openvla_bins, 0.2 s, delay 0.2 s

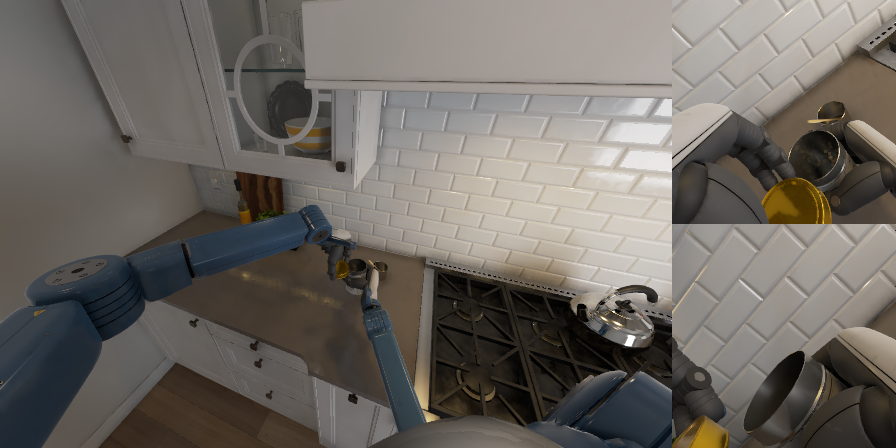R 42 180 973, -72 -30 63, 70 -39 60, 20, tips 21 39 175, 30 88 176, 7 71 175, -18 80 172, -39 124 155. L 10 151 853, 1 85 53, -39 49 -78, 77, tips 22 -16 177, 33 -114 178, 8 -114 178, -15 -61 79, -31 -60 72. Camera 818, 0 -84 -54

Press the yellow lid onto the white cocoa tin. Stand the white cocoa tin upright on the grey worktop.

125 129 124 129 127 127 8 128 128 128 128 128 128 128 128 128 128 128 128 128 128 128 141 125 134 128 128 128 117 128 128 128 128 128 128 128 128 128 128 128 128 128 128 128
